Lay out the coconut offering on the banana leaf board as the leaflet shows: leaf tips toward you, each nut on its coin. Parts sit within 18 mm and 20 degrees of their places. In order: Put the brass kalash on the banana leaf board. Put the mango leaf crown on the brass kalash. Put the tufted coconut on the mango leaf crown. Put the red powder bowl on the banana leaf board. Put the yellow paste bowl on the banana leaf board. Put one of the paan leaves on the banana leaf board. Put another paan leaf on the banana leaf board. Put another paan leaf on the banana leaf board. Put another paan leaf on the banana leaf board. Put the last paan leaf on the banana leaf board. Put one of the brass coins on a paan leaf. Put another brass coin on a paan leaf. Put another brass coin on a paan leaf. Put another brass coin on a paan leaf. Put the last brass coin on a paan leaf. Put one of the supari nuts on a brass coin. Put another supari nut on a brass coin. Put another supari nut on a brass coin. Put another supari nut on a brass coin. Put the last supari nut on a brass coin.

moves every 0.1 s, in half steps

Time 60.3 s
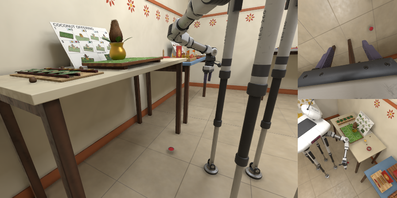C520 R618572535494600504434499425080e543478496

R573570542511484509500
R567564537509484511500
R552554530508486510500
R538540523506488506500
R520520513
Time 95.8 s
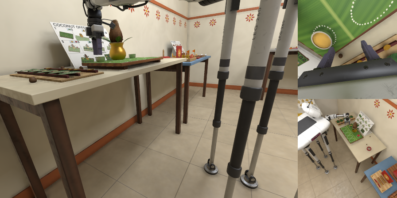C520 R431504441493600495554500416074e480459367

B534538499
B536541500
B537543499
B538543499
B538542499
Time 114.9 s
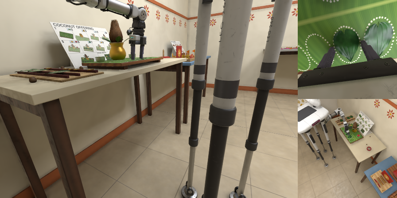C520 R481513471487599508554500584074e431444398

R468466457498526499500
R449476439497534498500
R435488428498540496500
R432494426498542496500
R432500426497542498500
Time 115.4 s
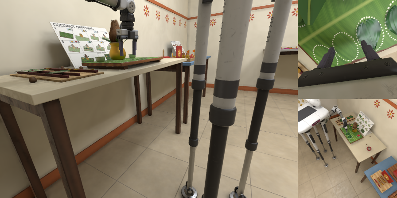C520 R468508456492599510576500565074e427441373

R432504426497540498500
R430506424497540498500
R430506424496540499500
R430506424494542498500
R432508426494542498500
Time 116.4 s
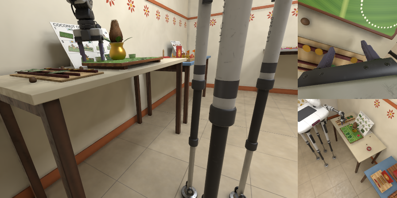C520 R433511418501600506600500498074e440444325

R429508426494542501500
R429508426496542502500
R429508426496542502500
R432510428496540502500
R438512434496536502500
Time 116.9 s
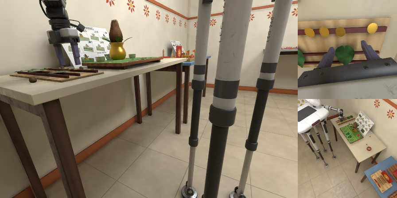C520 R415513399501600502593500462074e447444314

R450514445497528501500
R463512461497520501500
R480508479497512501500
R493504493
hold
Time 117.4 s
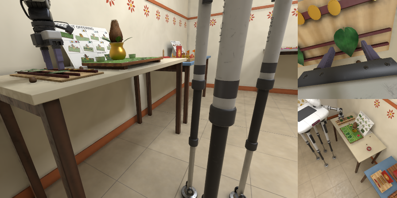C520 R407515390500600500585499448074e449444311

hold
R500514500
R501526498500498500500
R501522498
R500510500
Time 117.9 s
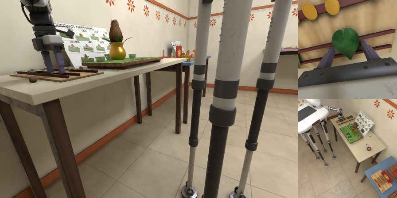C520 R407519390500600500586499448074e449446311

hold
hold
R500500500502500501487
hold
hold
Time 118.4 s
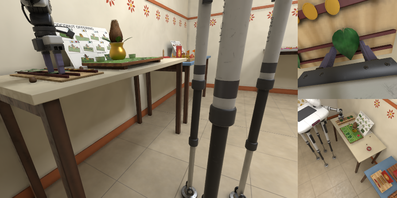C520 R407519390500600500586500449064e449446311

R500500500
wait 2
R500496500500500500496
R502490501500498500500
R508478506500494500500
R521468516498490499500
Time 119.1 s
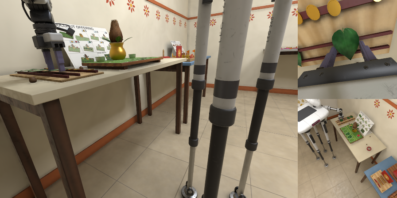C520 R408516391500600500587500451063e449445311

R547466538498480499500
R571470559500472500500
R586478569499468502500
R593484574500468500500
R594490575500468500500
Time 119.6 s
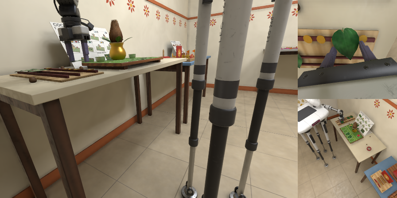C520 R427510407500600500597500474063e445440317

R593494574501466498500
R593496574501466498500
R593496574500466500500
R593496577500466500500e456504591
R593498577500466500500e458506599
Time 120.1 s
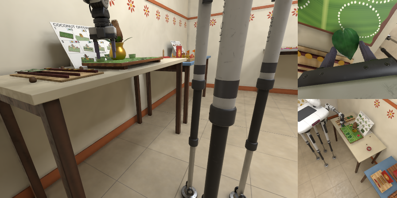C520 R451509426500600499600500504063e434438336

R591498576501466498500e465500606
R590496577501468498500e471494615
R589496579500466500500e476500626
R588496581502466501500e484500629
R586498584502466501500
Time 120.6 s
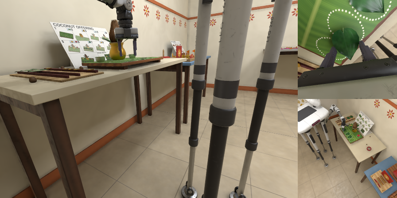C520 R474508446500600500595500533063e427438366

R583496584501466498500
R581496588500466500500
R577498590500468500500
R571498595500468500500
R564498598501466498500
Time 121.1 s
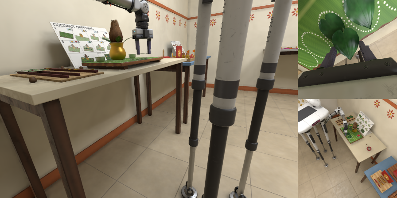C520 R492508467500600499583501556063e432438401

R553496605501466498500
R542498610502468501500
R530502614502468501500
R522506611500468500500e554516582
R515514599500470500500e550524569
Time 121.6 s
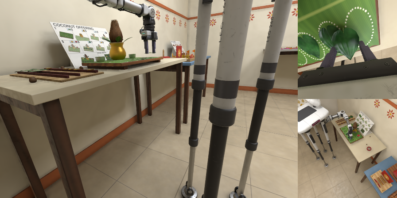C520 R503508497500600499561501580063e445439426

R512524580502476501500
R505532549502486501500
R500532522502494501500
R497524505
R500510500501498498511
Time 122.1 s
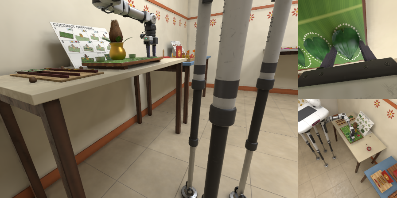C520 R504514507500600500553500585063e452444434

hold
R498502499500500500500
hold
hold
hold
R498478499500504500500
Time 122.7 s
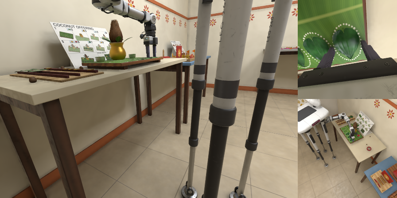C520 R504514506500600500553500585074e452444433

R496454492499510502500
R483428474501518503500
R469422453503524502500
R454436428503526502500
R445460413503528502500
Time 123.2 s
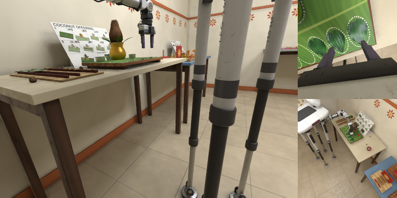C520 R497498495498600502567500574074e445435424

R439482404502528504500
R437494403502528504500
R439504401502528501500
R440510402502528501500
R437514403503528502500
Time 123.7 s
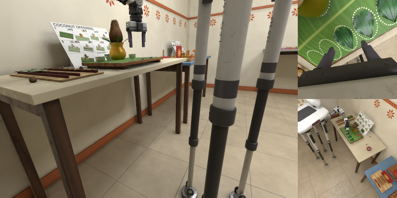C520 R482498470497600506584500555074e432433396

R436514405503528502500
R432514407503528502500e481520367
R430514410502528501500
R425514414502528501500
R419514419503528502500
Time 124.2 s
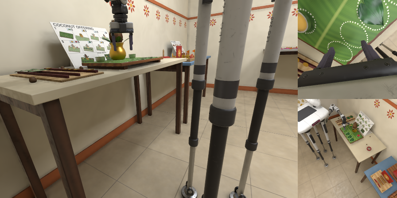C520 R464501447497600509595500532074e428437362

R414514423503526502500
R411516428503526502500
R405516437503528499500
R402516442503528499500
R400514448504528501500
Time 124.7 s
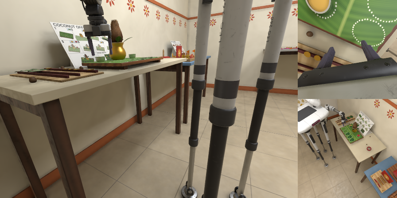C520 R440505430499599513600499508074e435443333

R396514454504528501500
R394514461504528501500
R391516465503528499500
R391514473503528499500e502526494
R390514477504530501500
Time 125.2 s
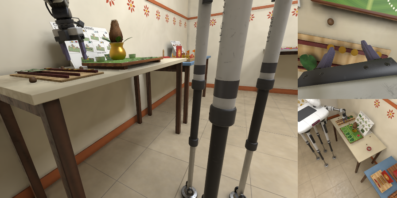C520 R412509421504598517599499484074e439449325

R389514479504530501500
R389516479503528499500
R388516480503528499500
R391516483506528499500
R394518482506526499500
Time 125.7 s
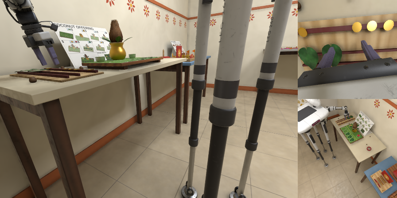C520 R386512416509598519592499462074e435454332

R403518483503524499500
R421518488502520501500
R444518494502514501500
R472512498502508501500
R490504501
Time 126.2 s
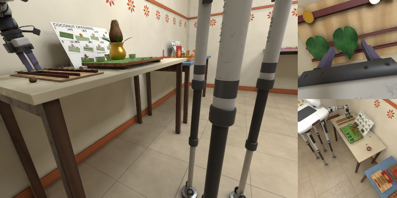C520 R368516413512597520585500448074e431456343

hold
hold
R501510503
R502520504500498500500
R502518504
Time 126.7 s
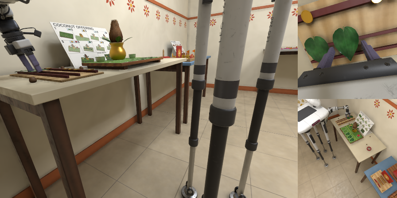C520 R368519413512597520586500449074e431457344

R501508503500498500500
hold
hold
R500500500500500500486
hold
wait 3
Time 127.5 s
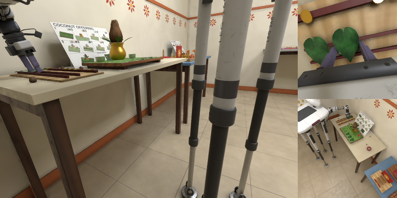C520 R368519413512597520586500449063e431458344

R500502500500500500496
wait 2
R498496499
R500490500
R512484503499494502500
R528480509499486502500
R554478517500476500500
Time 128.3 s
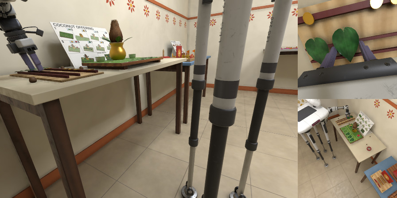C520 R371516414510598520588501453063e432456341

R578476523500468500500
R592480528500464500500
R598482529500462500500
R598486529499460497500
R598486529501460498500
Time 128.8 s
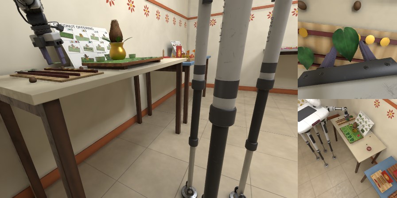C520 R393512421503598522598501483063e437453329

R598488529500460500500
R598488529500460500500
R598488529500460500500
R598488529500460500500
R598488529500460500500
